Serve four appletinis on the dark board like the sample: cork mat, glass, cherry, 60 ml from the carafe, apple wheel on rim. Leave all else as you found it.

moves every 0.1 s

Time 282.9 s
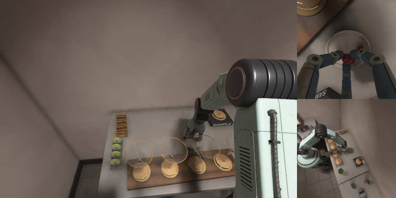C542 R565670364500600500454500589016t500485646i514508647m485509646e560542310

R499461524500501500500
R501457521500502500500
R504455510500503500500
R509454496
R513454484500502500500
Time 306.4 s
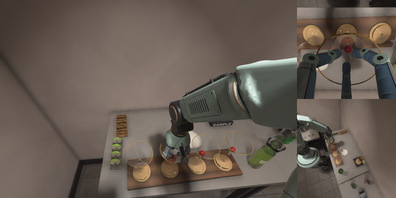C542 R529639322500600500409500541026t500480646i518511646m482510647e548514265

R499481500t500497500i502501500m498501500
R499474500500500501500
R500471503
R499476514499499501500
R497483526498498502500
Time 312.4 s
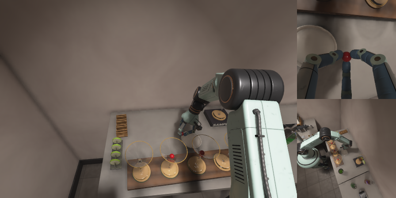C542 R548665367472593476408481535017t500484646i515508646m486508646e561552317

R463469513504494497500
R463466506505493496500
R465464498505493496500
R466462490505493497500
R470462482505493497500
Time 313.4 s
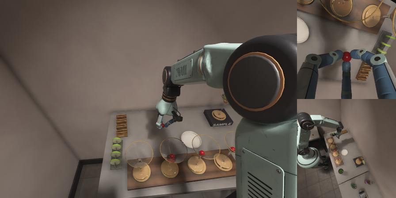C542 R517629350490599490401490508017t500484646i515508646m486508646e544524287

R477476460504493496500m505498498
R474481459504493496500t500503499m504498499
R472489459504493497500i494496497m504497498
R470497459503494497500i495497498
R470503463503495497500i496497498m503498499
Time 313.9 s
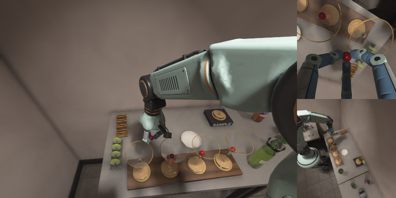C542 R503622327498600497400498495017t500484646i515508646m486508646e543515267

R471508469503495498500
R476510476502496499500
R483509483501498499500
R491506491
hold
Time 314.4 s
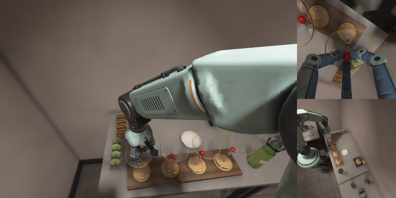C542 R494626318500600500400500491017t500484646i515508646m486508647e540515264

hold
R500500500
hold
R500504500
R499511500
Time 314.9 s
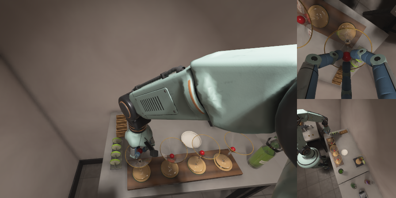C542 R494628318500600500400500491017t500484646i515508646m486508647e540515264

R499518500
R499522501
R500521501
R500517500
R500511499t500501499i498499499m502499499
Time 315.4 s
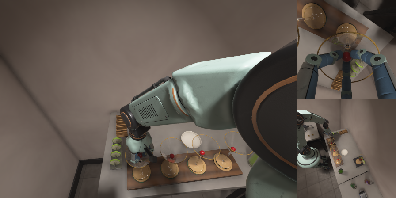C542 R493638318500600500400500491017t500484646i515508646m486508647e536517269

Rt500501500i499500500m501500500
R500501500t500498500i502501500m498501500
Rt500497500i503502500m497502500
Rt500497500
Rm497502500
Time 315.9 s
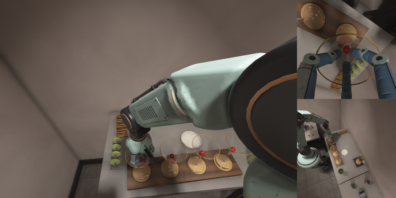C542 R493639318500600500400500491024t500480646i518510647m484510647e535517270

Rt500499500m498501500
Rt500499500
hold
hold
R500490500
R502480501499500500500t500494500i505503500m495503500
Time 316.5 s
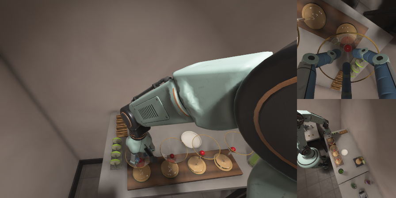C542 R494636318500600500400500491026t500479646i518511647m482511647e536517269

R508473501499503500500t500482500i516509500m484509500
R516472502499507500500t500472500i525514500m475514500
R526478502499511500500t500465500i531518500m469518500
R534487502498515500500
R539491502498518500500
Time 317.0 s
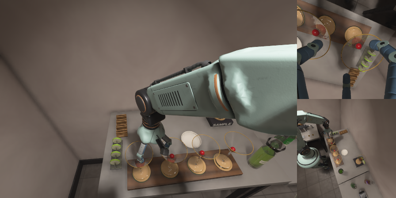C542 R506625319499600498400499510104t500439647i552530647m448530647e545513261

R539491502499519500500
R539491501499519500500
R538492500499519500500
R536493499499519500500
R535492499499520500500
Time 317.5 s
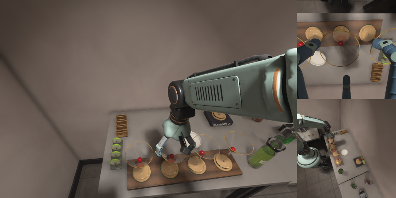C542 R526620319496600497410498544110t500437646i554531647m446531647e552511253

R533492498499520500500
R532493498499519501500
R531493497499519501500
R530493497499519500500
R530494496499519500500
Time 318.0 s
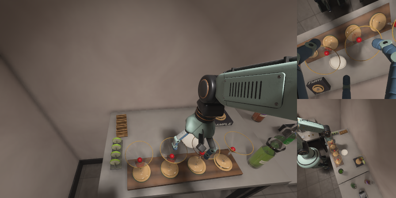C542 R543616318493600497433498574110t500437646i554531647m446531647e554510246

R529495496499519501500
R527494495499519501500
R527494495499519501500
R526495495499519501500
R526495494499519501500
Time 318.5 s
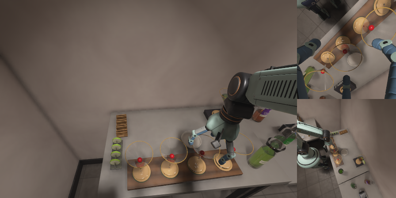C542 R558613315489599498463497593110t500437646i554531647m446531647e553510241

R526496493499519501500
R525496493499519501500
R524496493498519502500
R523497493498519502500
R522498493498518502500
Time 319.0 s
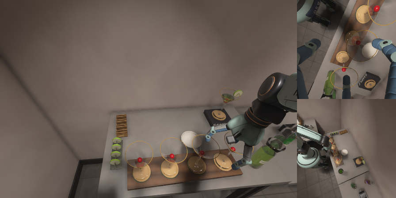C542 R571611311484599500498499600110t500437646i554531647m446531647e551510240

R519498494499515502500
R514498495499511501500
R509499497499507500500
R504500499499504500500
hold
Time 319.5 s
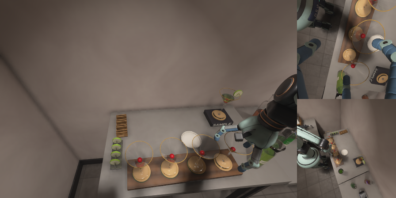C542 R576611310483598501514501599110t500437646i554531647m446531647e551510241

R500500500
hold
hold
R503500498500503500500
R508499497500507501500
R513499495499511502500
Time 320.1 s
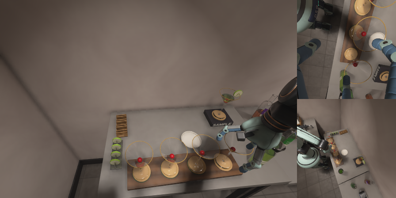C542 R579610309482598502521501598110t500437646i554531647m446531647e551510241

R516499494499514503500
R518499493498517504500
R520500492498518504500
R520500492498518504500
R520500491498518504500
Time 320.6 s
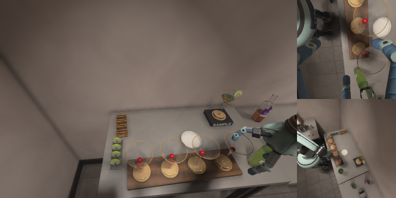C542 R589610305476597506551507586110t500437646i554531647m446531647e551510244

R519500492498518505500
R519501493498518505500
R519501493498518505500
R519502492497518505500
R518502493498518506500
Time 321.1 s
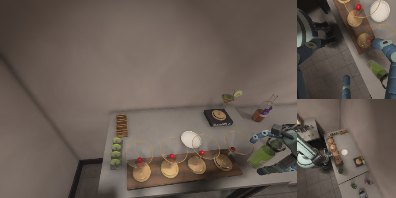C542 R599610301469594512575517564110t500437646i554531647m446531647e556511249

R518503494498517507500
R519503494498517507500
R519503495498517507500
R518504495498517507500
R518504495498517508500
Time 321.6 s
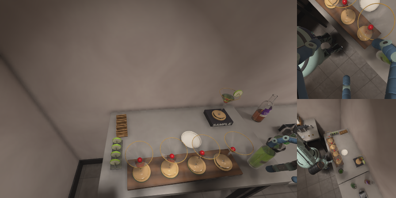C542 R608612299461590520588530536110t500437646i554531647m446531647e565512254

R519505496499517508500
R519506496499516509500
R519506497499516509500
R520506498499516509500
R520507498499516510500
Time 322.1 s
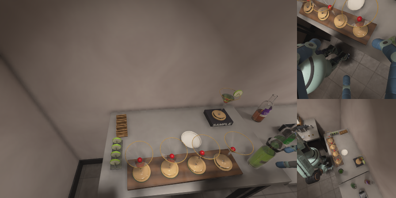C542 R619615298454583532588547507110t500437646i554531647m446531647e578515256

R521508498499516511500
R521509499499515511500
R521510500499515511500
R521511501499515511500
R522512501499514512500
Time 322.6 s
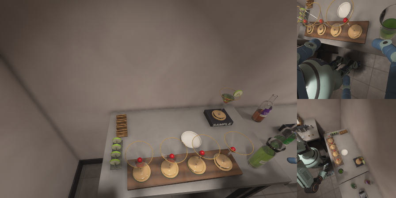C542 R630619298447573544575564483110t500437646i554531647m446531647e594521258

R522512501500514512500
R523513502500514513500
R522514503500513513500
R522516504500513513500
R522517505500513514500
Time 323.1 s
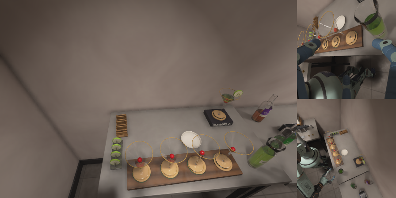C542 R642627300443559557550580466110t500437646i554531647m446531647e612531257

R521518505500513515500
R521520505500512514500
R520520506500511514500
R518522508500511516500
R517523508500510516500
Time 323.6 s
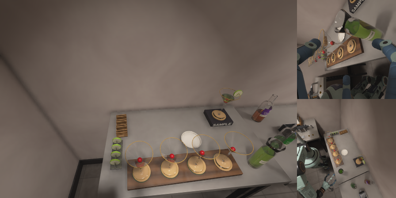C542 R653637304441543569517589458110t500437646i554531647m446531647e628547257

R516525509501509516500
R514526510501509517500
R511526510500508517500
R509526511500508517500
R506525511500507516500
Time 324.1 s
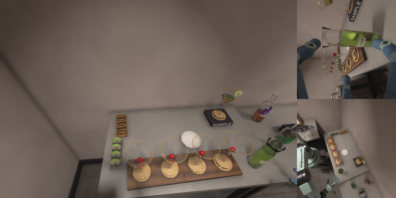C542 R660650310442524578482589459110t500437646i554531647m446531647e640568258

R503524510500505514500
R502517508501503510500
R501511505501502507500
R500506502
R500502500500501501500
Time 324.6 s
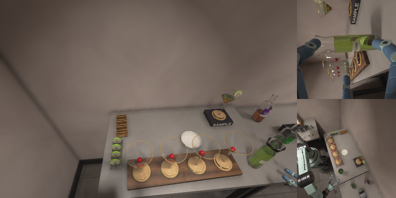C542 R660657313442515580467586460110t500437646i554531647m446531647e643580259

hold
R500499500
hold
hold
R496503507
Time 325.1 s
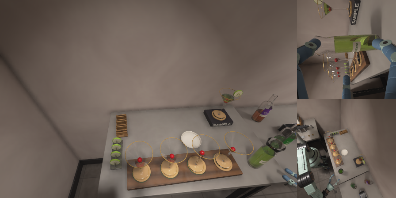C542 R660657314442515580467586460110t500437646i554531647m446531647e643580259

R491507515
R486510522
R484511526
R484510527500501500500
R483509527
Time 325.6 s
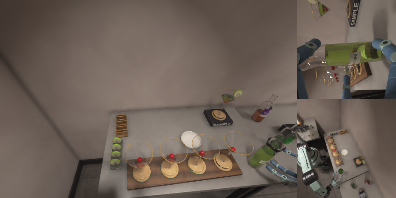C542 R652662326443515581467586460110t500437646i554531647m446531647e642581267

R483506526
R483503525
R483502524
R484502523
R486501520
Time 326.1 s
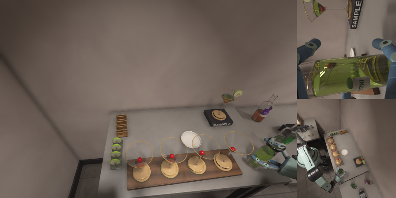C542 R643664339443515581467586460110t500437646i554531647m446531647e638580277

R489501515
R495501508
hold
R500500500
Rt500509500i496498500m504498500
hold
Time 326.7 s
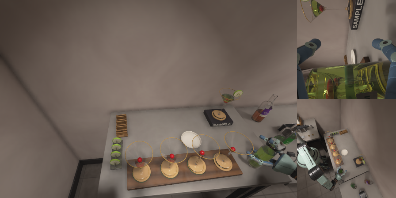C542 R641664342443515581467586460107t500439647i554531647m447531647e636580280

Rt500506500i496498500m504498500
Rt500501500i496498500m504498500
Rt500499500i496498500m504497500
Rt500500501i496498500m504497500
Rt500502500i496497500m504497500
Rt500503500i496497500m504498500
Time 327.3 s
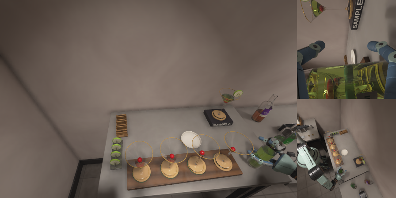C542 R641664342443515581467586460090t500446647i546527647m455526647e636580280

Rt500503500i496497500m504498500
Rt500503500i496498500m504498500
Rt500503500i496498500m504498500
Rt500504500i496498500m504498500
Rt500505500i496497500m504498500
Rt500505500i496497500m504497500
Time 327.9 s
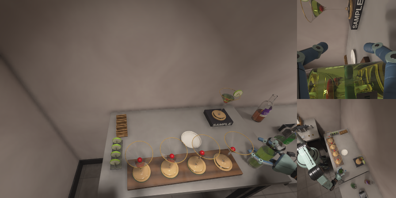C542 R641664342443515581467586460077t500452647i539523647m461523647e636580280

Rt500505500i496497500m504497500
Rt500505500i495498500m504497500
Rt500505500i495498500m505498500
Rt500505500i495498500m505498500
Rt500505500i495497500m505497500
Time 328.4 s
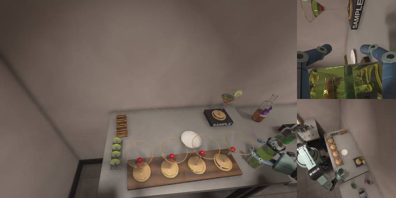C542 R641664342443515581467586460062t500460647i533519647m467519647e636580280

Rt500506500i495497500m505497500
Rt500506500i495497500m505497500
Rt500506500i495497500m505497500
Rt500506500i495497500m505497500
Rt500506500i495497500m505497500
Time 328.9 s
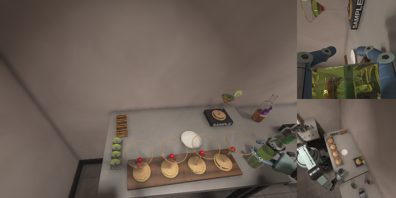C542 R641664342443515581467586460044t500469647i525515647m474515647e636580280

Rt500506500i495497500m501500500
Rt500506500i495497500
Rt500506500i495497500
Rt500506500i495497500
Rt500506500i495497500
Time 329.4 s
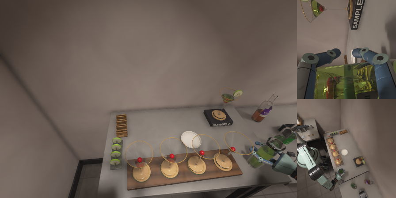C542 R641664342443515581467586460032t500479647i518511647m475515647e636580280

Rt500506500i495497500
Rt500506500i495497500
Rt500506500i494497500
Rt500506500i494497500
Rt500506500i493497499
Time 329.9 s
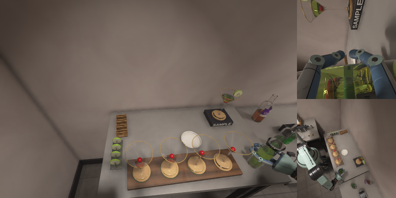C542 R641664342443515581467586461021t500488647i513507648m474515647e636580280

Rt500506500i493497499
Rt500506500i493497499
Rt500501499i497499498m502499499
Rt500509494i486493491m514491494
Rt500518488i476487481m526484487
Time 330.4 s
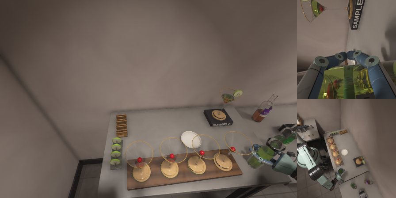C542 R641664342443515581467586461013t500494646i508504647m475514646e636580280

Rt500520487i473486479m527484486
Rt500521485i472484476m524486487
Rt500519487i473485478m520489491
Rt500514492i478487484m513493497
Rm512494497
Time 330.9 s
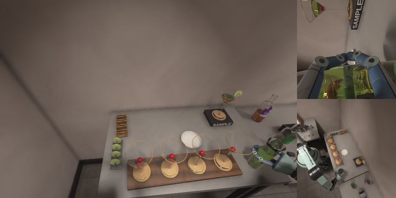C542 R641664342443515581467586461006t500496644i507503645m481511642e636580280

Rt500515490i477485482m515492495
R500498500t501515491i479486484m515492495
R500491501t501515491
R500482501500500499500t501516490i477485482m516490494
R498476502501499498500t501518488i474484478m519488491
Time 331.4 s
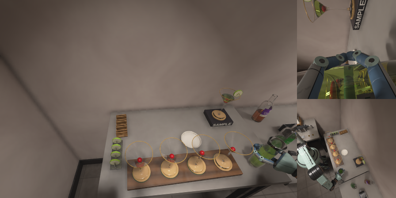C542 R641660342443515581467586461007t500496645i507503646m481513643e635577279

R495473505502498497500t501520486i472483475m521486489
R490474514504497494500t501521485i471482474m522486489
R487476521507495491500t501521485m521487490
R486479523509493489500t501521485i471481473m520488491
R487479523510493487500t501521485
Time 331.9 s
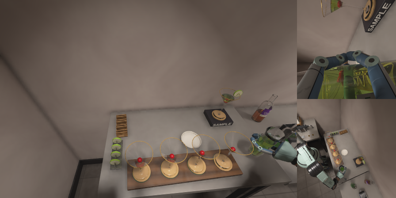C542 R636648350439513578481593469006t500497644i507503645m482511642e629568284

R488480521510493487500t502521485
R488482519510493487500t502521486
R485484517510493486500t502521486m519488492
R482485515510493487500t502521486
R477486512511493487500t502521485i471480472
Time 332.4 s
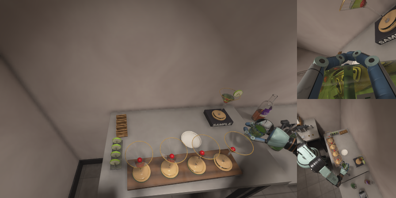C542 R627639360432514572508599488006t500497644i507503645m482512642e623563289

R473486509511493487500t502521485
R472486505509493488500t502521485i470480472
R475486501508494489500t502521485
R480489499506495491500t502521485i470480471m519488492
R486492497504497494500t502521485
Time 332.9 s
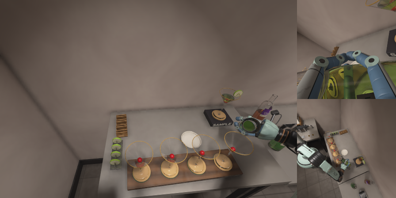C542 R614632363427516567528596508006t500497644i507503645m481512643e615554292

Rt502521485
R498498499t502521484m519488492
R500499500t503522484i470480470m518488492
Rt503521485
Rt503521485m518489493
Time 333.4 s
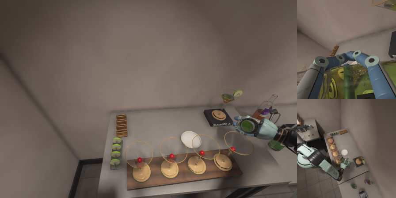C542 R612632362427516566530595510006t500497644i507503645m481511643e614553292

R500499500499500499500t503521485i470479470
Rt503521485i469479469
Rt503521485
R500499499t503521485
R500499499500500499500t503521485m518489493
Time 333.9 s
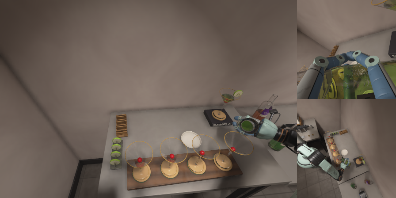C542 R612632362427517566530595509006t500497644i507503645m481512643e614553292

R501501500502500497500t503521484
R501503502505500494500t503522484i469478468
R502504502507500493500t503522484
R502504502508500492500t503521485m517489493
R502501501508500492500t503521484
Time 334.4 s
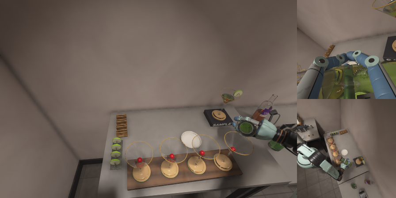C542 R613633363429516568539590519006t500497644i507503645m481512643e614554292

R501498501507500493500t503522484
R501496501507500493500t503522484i469478467
R500496501507500493500t503522485m517490494
R500496500506500494500t503522485i468478467
R500496500504500495500t503522484
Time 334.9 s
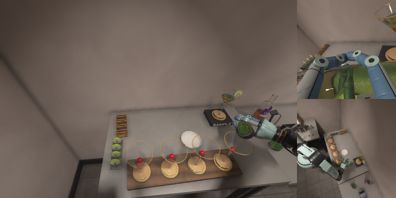C542 R613632364430515570548582531007t500497644i507503645m480512644e614554292

R501496500504500496500t504522484
R500496500503500497500t504522484
R500496500503500497500t504522484i468478466
R500496500503500497500t504522484m517490494
R500497499502500497500t504522484
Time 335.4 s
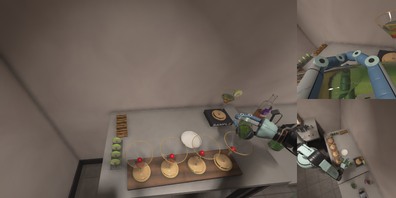C542 R613631364431513571553577536007t500497644i507503645m480512644e614553291

R500497499502500497500t504522484
R500496499502500497500t504522484
R500497500502500498500t504522484
R500498500t504522484m517490494
R500499500500499499500t504522484i468477465
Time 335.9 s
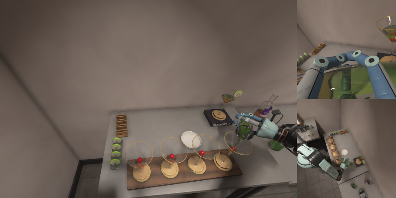C542 R613630364432513572555574539007t500497644i507503645m480512644e613552291

Rt504522484
Rt504522484
R499499499t504522484m516491494
Rt504522484
Rt504522484
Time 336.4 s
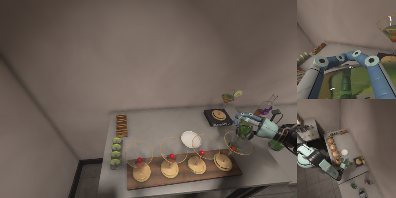C542 R613630364431513571555574540007t500497644i507503645m480512644e613552291

Rt504522484
Rt504522484
Rt504522484
Rt504522484
Rt504522484
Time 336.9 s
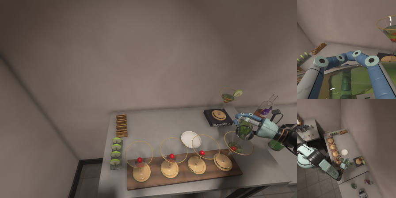C542 R613630364431513571555574540007t500497644i507503645m480512644e613552291

Rt504522484
Rt504522484i468477464
Rt504522484
Rt504522484
Rt504522484
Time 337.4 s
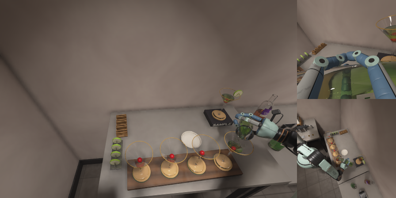C542 R613630364431513571555574540007t500497644i507502645m480512644e613552291

Rt504522484
Rt504522484
Rt504522484
R500498500500500499500t504522484
Rt504522484
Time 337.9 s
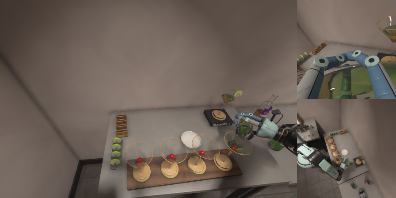C542 R613630364431513571555573540007t500497644i507502645m480512644e613552291

Rt504522484i468476464m516492495
R500499500500500498500t504522484
Rt504522484
Rt504522484m516491494
R500499499t504522484
